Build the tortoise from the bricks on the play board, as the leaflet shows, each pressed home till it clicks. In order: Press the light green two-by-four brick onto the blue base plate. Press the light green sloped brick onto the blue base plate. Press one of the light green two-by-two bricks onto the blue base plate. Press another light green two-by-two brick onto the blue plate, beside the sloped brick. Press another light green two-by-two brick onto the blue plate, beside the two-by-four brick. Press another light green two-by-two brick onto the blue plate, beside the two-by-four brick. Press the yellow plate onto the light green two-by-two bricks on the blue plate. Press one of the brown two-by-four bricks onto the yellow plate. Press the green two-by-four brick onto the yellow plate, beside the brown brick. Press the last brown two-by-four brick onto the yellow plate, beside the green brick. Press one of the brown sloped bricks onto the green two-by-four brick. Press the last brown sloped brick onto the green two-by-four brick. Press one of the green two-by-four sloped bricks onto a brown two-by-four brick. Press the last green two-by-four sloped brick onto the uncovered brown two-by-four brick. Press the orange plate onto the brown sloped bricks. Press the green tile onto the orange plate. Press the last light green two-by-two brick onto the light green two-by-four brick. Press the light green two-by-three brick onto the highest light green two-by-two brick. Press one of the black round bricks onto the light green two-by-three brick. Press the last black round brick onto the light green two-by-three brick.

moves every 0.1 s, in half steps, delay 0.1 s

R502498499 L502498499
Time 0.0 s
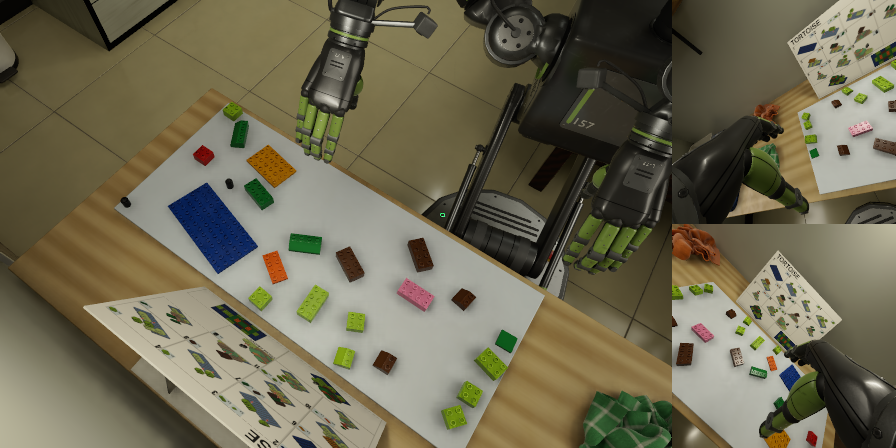C562 R505653375501600501461501408096t515488623i521606624m504606625r487607622l472604602e531607470 L590646329500600501539499592096t515512623i521394624m504394625r487393622l472396602e667598311

Lm500502500
Li498500500m500519499r500511501l500502501
Li496500500m500544485r500542494l502524507
Li495500500m501556462r502564467l506554496
Li496500500m502543456r503553447l507562469
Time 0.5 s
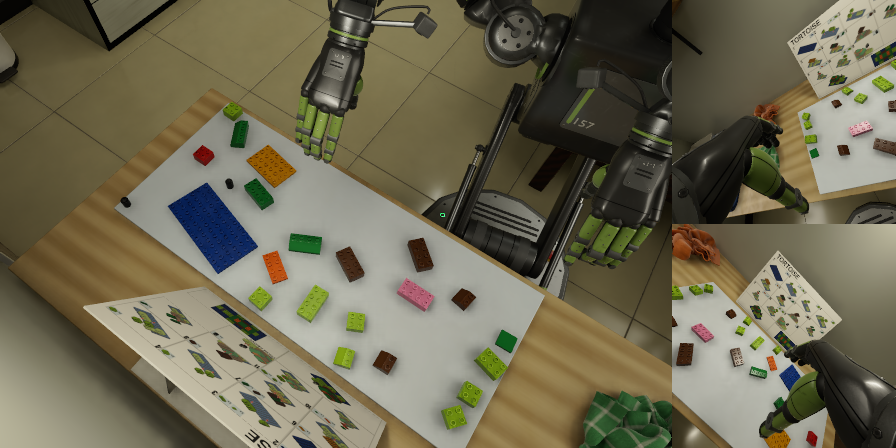C562 R505653375501600501461501408096t515488623i521606624m504606625r487607622l472604602e531607470 L590646329500600501539499592087t515512623i518395624m504425619r487420621l473409607e667598311

Lm502520467r502526452l504540454
Lm501505486l502514464
Lm501502493r500500493l501500484
Lm500500495r500500498l501500497
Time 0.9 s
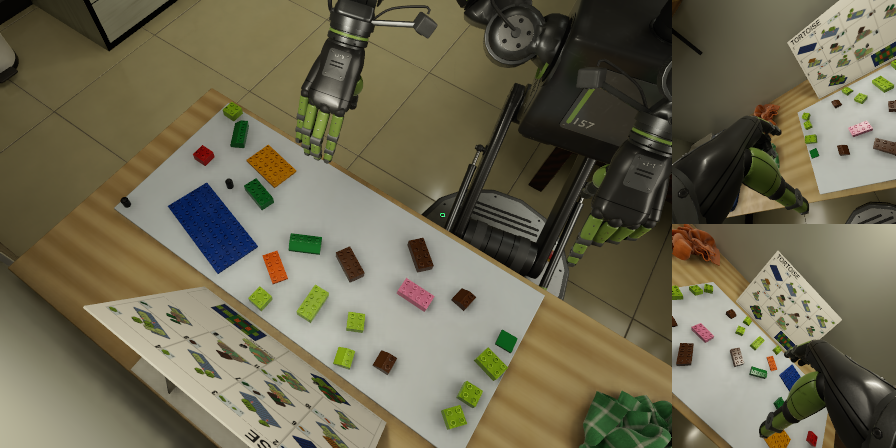C562 R505653375501600501461501408096t515488623i521606624m504606625r487607622l472604602e531607470 L590646329500600501539499592072t515512623i515395624m506456579r490460568l478461565e667598311

Rm500498500 Ll501500498
Ri498500500m500481499r500489501l500498501 Lr500499499l500500498
Ri496500500m500456485r500458494l502476507
Ri495500500m502444462r502436467l506446496 Ll500500498
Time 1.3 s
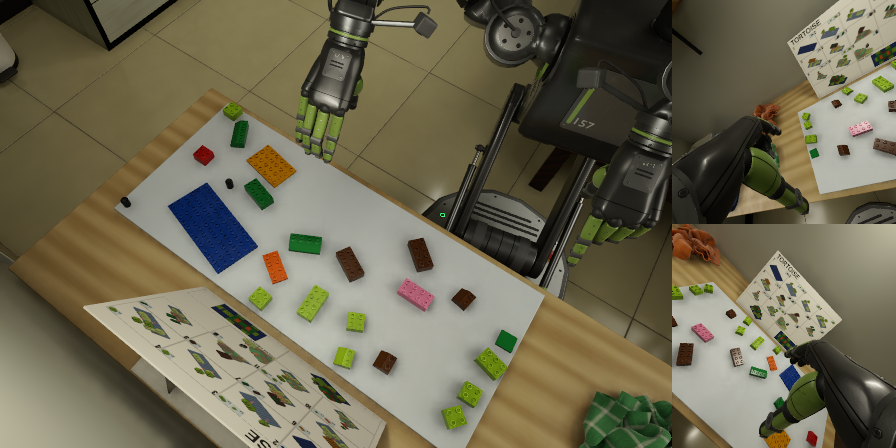C562 R505653375501600501461501408096t515488623i521606624m504602625r487605622l472604602e531607470 L590646329500600501539499592072t515512623i515395624m506456574r490460567l479461562e666598311

Ri496500500m502457456r503447447l507438468
Rm502480467r502475452l504460454
Rl502486464 Ll500500499
Rm500498493r500500493
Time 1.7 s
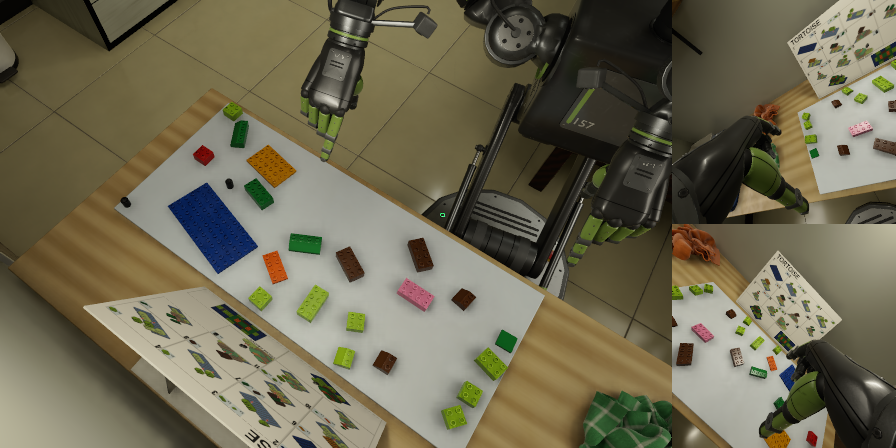C562 R505653375501600501461501408072t515488623i516605624m506544580r490540571l478538570e531607470 L590646329500600501539499592072t515512623i515395624m506456574r490460566l478461560e666598311

Rm500500495r500500498l501500497
Rl501500498 B499498501
Rr500500499l501500498 B497492503
B495483505
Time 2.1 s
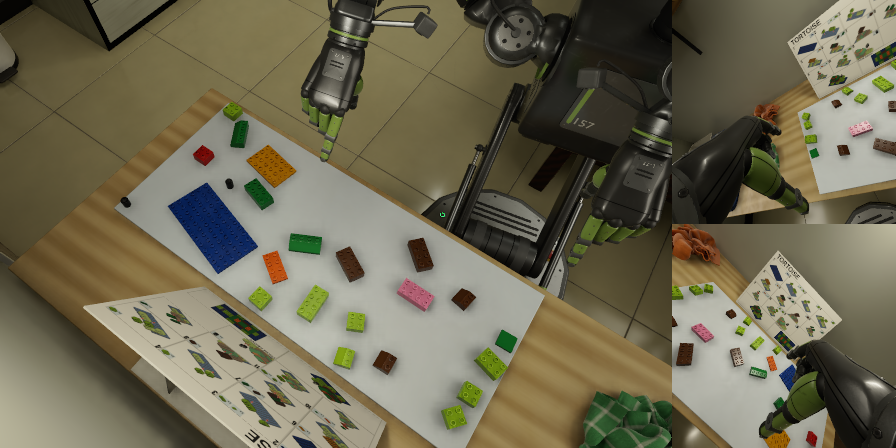C562 R505653375500600501461501408072t515488623i515605624m506544574r490540567l479538563e531607470 L590646329499600501539499592072t515512623i515395624m506456574r490460566l478461560e666598311

Rl500500498 B493474508
B490467511
B488460513
Rl500501499 B486454515
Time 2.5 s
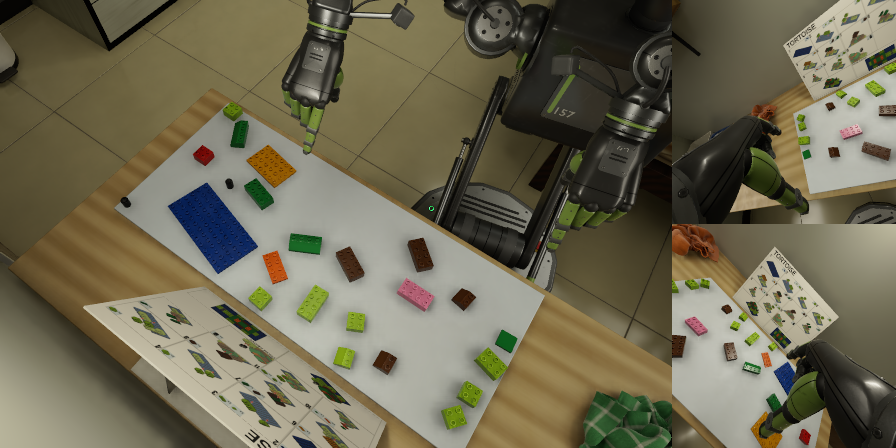C562 R496653379500600501464501407072t515488623i515605624m506544574r490540566l479538561e521607475 L582646335499600501536499593072t515512623i515395624m506456574r490460566l478461560e660598319

B485450516
B484446518
B484443518
B483441519
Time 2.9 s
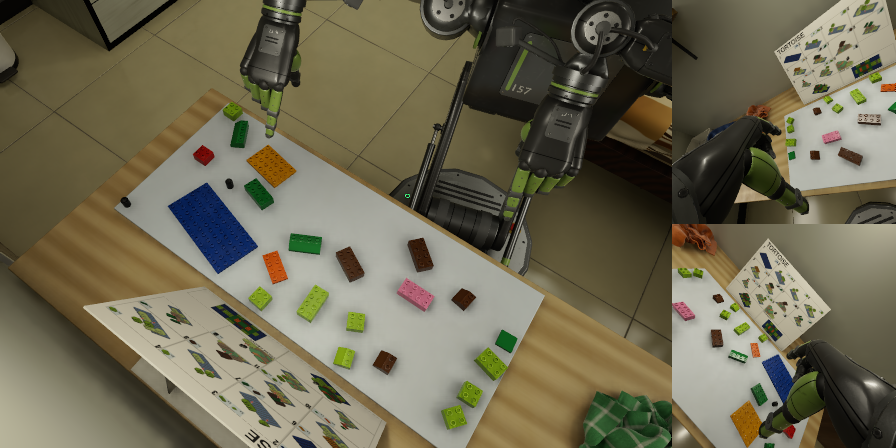C562 R479653387500600501469501405072t515488623i515605624m506544574r490540566l478539560e501607483 L567646348499600501531499595072t515512623i515395624m506456574r490460566l478461560e647598335

B483440519
B483441519
B483443519
B484447518
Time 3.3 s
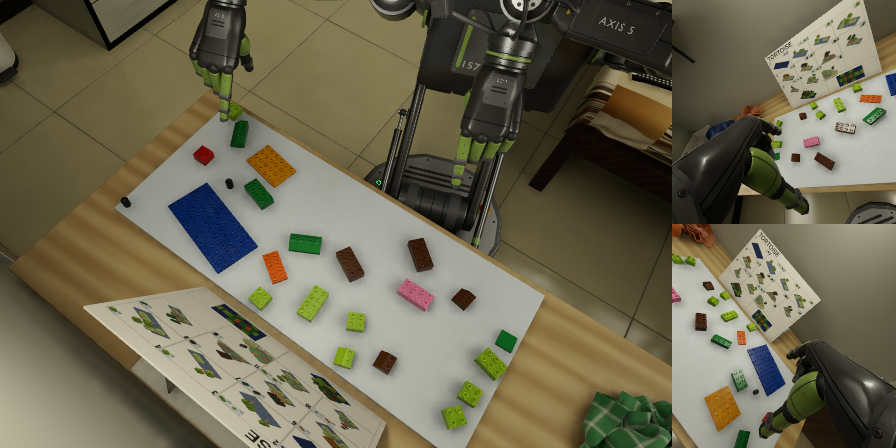C562 R459653395501600501474501403072t515488623i515605624m506544574r490540566l478539560e475607492 L549646361500600501526499597072t515512623i515395624m506456574r490460566l478461560e630598352

B486451516
B487457514
B489463512
B491470510
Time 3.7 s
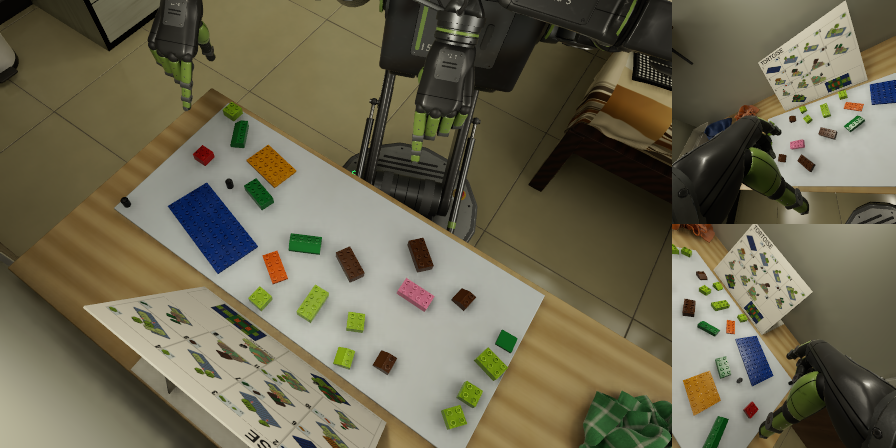C562 R443653400501600501479501402072t515488623i515605624m506544574r490540566l478539560e453607498 L535646370500600501521499598072t515512623i515395624m506456574r490460566l478461560e615598366

B493478507
B496486504
L505500497 B498494502
hold
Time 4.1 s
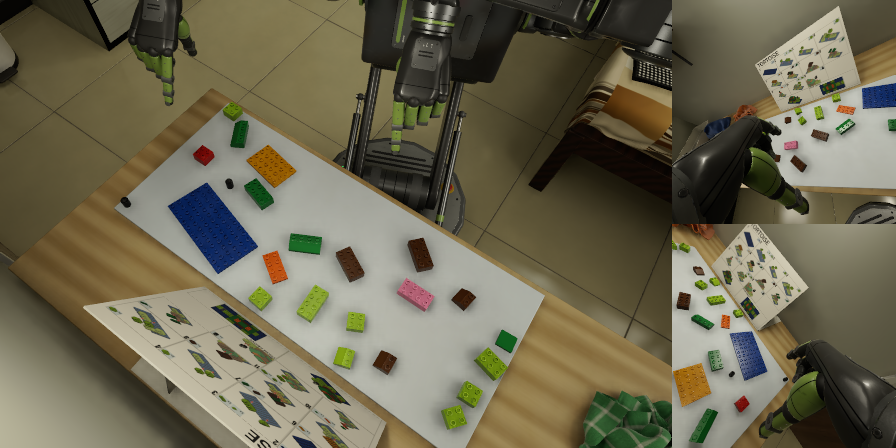C562 R436653402501600501481501402072t515488623i515605624m506544574r490540566l478539560e443607501 L528646374500600501519500598072t515512623i515395624m506456574r490460566l478461560e608598372

hold
hold
hold
hold
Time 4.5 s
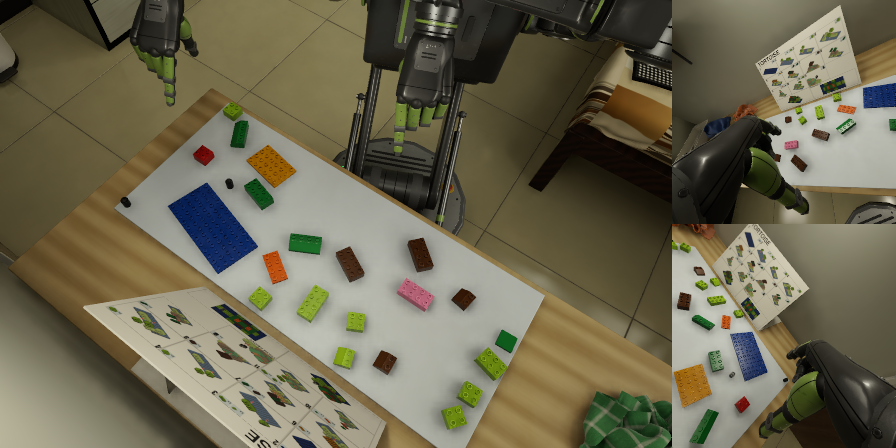C562 R437653402500600501481501402072t515488623i515605624m506544574r490540566l478539560e443607501 L529646374499600501519499598072t515512623i515395624m506456574r490460566l478461560e608598373

hold
hold
hold
R502498499
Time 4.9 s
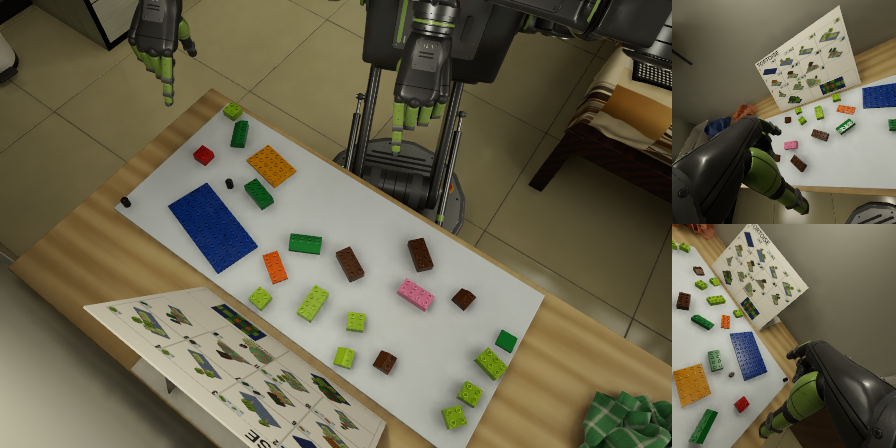C562 R436653402501600501481501402072t515488623i515605624m506544574r490540566l478539560e442607501 L529646374499600501519499598072t515512623i515395624m506456574r490460566l478461560e607598373

R499500498499500498500
R497506495500502496500e489512496
R496510491499504494500e483522492
R494516487498506492500e479530492
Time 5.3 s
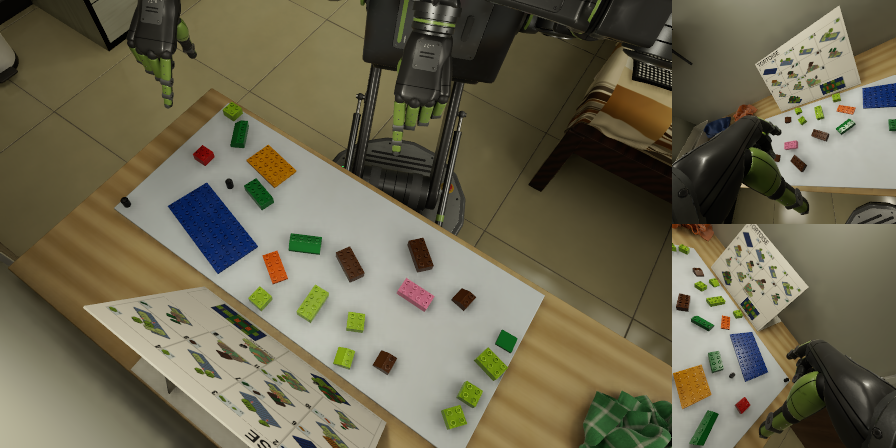C562 R436654402502600501480501402072t515488623i515605624m506544574r490540566l478539560e441608500 L529646374499600501519499598072t515512623i515395624m506456574r490460566l478461560e607598373

R494522483499508489500e474536486
R494526478500508487500e468544477
R496532471501508484500e465548472
R498538466501510484500e464554464
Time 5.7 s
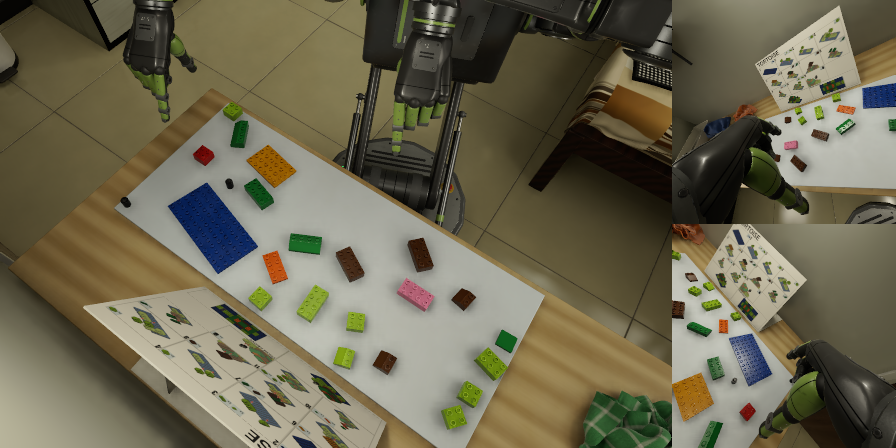C562 R434660397512599500475503403072t515488623i515605624m506544574r490540566l478539560e436616497 L529646374499600501519499598072t515512623i515395624m506456574r490460566l478461560e607598373

R503544459503510483500e463560458
R509548452503508483500e464562446
R515550442506510484500e466562436
R524550436507510486500e469562424
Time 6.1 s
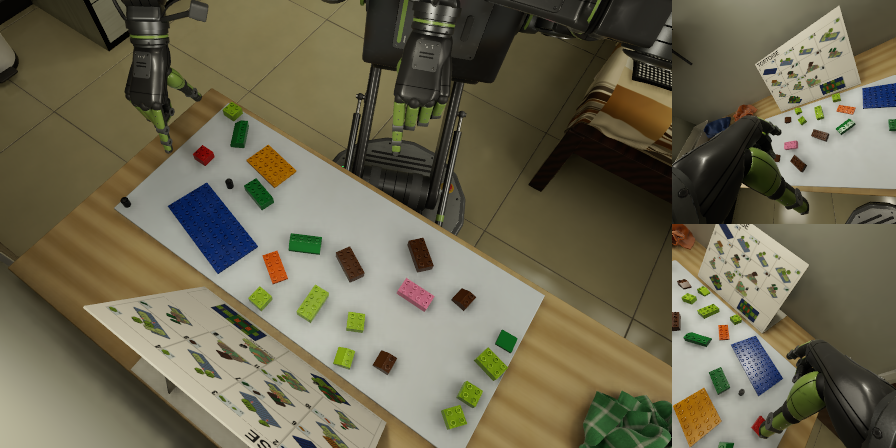C562 R435668389524597501469508405072t515488623i515605624m506544574r490540566l478539560e428629487 L529646374499600501519499598072t515512623i515395624m506456574r490460566l478461560e607598373

R532552430509508487500
R541546426508506490500
R550546422510506493500e490548401
R558540420510506498500e498538395
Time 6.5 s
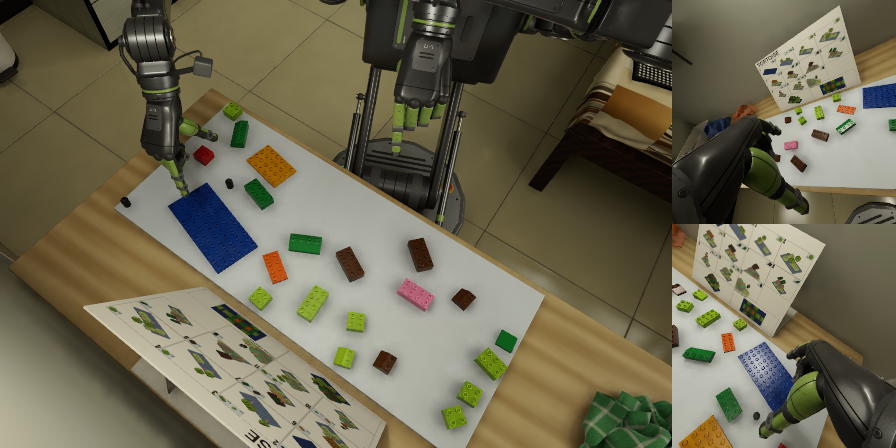C562 R443681372535594506464519408072t515488623i515605624m506544574r490540566l478539560e422642469 L529646374499600501519499598072t515512623i515395624m506456574r490460566l478461560e607598373

R566534419510506502500e507530391
R571528419509506505500e515520390
R572518423506504508500e523510392
R575510428504504514500e531504395
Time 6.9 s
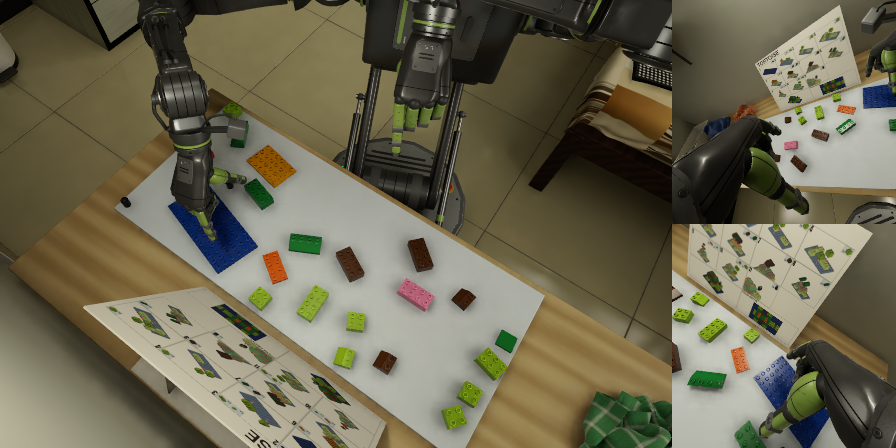C562 R457689354534593511460525412072t515488623i515605624m506544574r490540566l478539560e424649444 L529646374500600501519499598072t515512623i515395624m506456574r490460566l478461560e607598373

R577506432503506516500e539502398
R574498435499506518500e544494405
R570494441498504519500e544484418
R567488449495504518500e548482423
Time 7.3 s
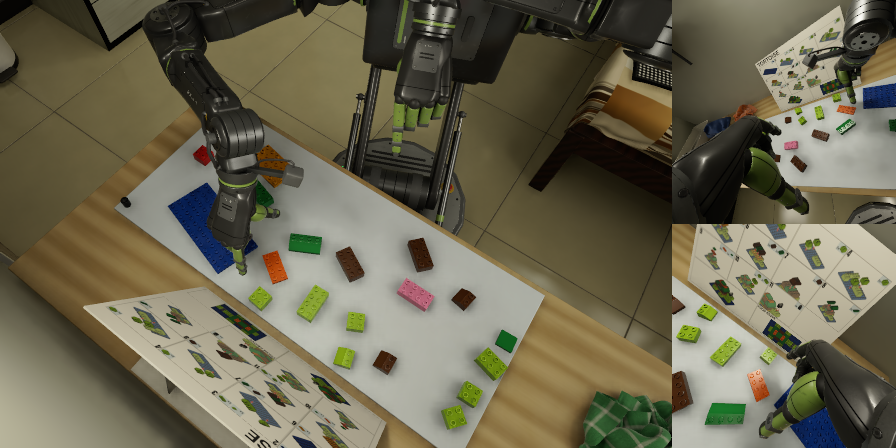C562 R472690339523597512454521414072t515488623i515605624m506544574r490540566l478539560e432649422 L529646374499600501519499598072t515512623i515395624m506456574r490460566l478461560e607598373

R562484454493504519500e548478432
R557482461491504519500e548480441
R550480466490504518500e542476452
R544482471491504513500 L501498502
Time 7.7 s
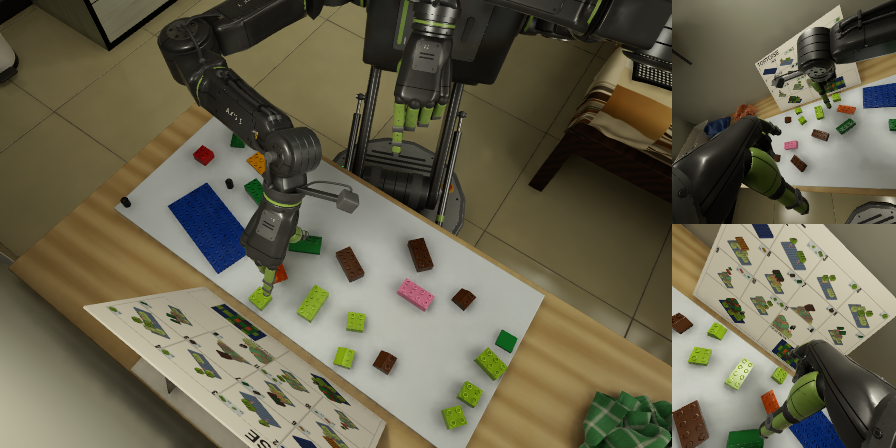C562 R484687329509599506449510414072t515488623i515605624m506544574r490540566l478539560e442644407 L529646374499600501519499598072t515512623i515395624m506456574r490460566l478461560e607598373

R536484479492504512500
R528484485493502510500
R520490491494502507500e517488485
R511494495
